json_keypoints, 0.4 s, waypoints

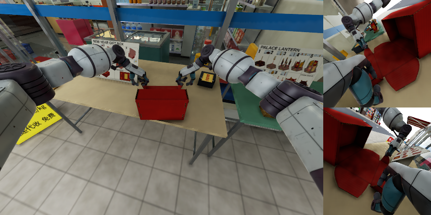R 892 -167 859, 0 3 -100, 2 100 3, 11, tips 24 36 134, 26 81 135, 9 54 93. L 892 157 855, -1 -4 -100, 1 100 -4, 12, tips 24 -36 133, 26 -81 135, 9 -54 93. Base. Head 0 48. Camera 229 0 1344, 67 0 -74, 0 -100 0
{"right": {"points": [891.3, -171.0, 978.8, 891.5, -182.8, 858.3, 892.1, -151.4, 859.4], "thumb": [24.4, 35.6, 133.7], "index": [26.2, 80.6, 135.1], "middle": [8.5, 54.3, 93.0]}, "left": {"points": [892.7, 161.1, 975.1, 892.0, 172.6, 854.6, 891.8, 141.0, 855.8], "thumb": [23.9, -35.6, 133.4], "index": [26.0, -80.9, 135.0], "middle": [8.6, -54.4, 92.9]}, "base": [0.0, 0.0, 0.000], "head": [0.000, 0.837]}

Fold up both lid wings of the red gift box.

{"right": {"points": [850.7, -179.8, 1015.9, 850.8, -198.1, 894.9, 851.8, -150.0, 897.2], "thumb": [24.4, 23.5, 133.1], "index": [24.9, 92.6, 135.2], "middle": [8.5, 54.3, 93.1]}, "left": {"points": [852.0, 171.6, 1012.9, 851.6, 188.8, 891.8, 851.3, 140.8, 894.5], "thumb": [23.8, -24.0, 133.3], "index": [24.5, -92.9, 135.1], "middle": [8.6, -54.5, 92.4]}, "base": [0.1, 0.0, 0.000]}
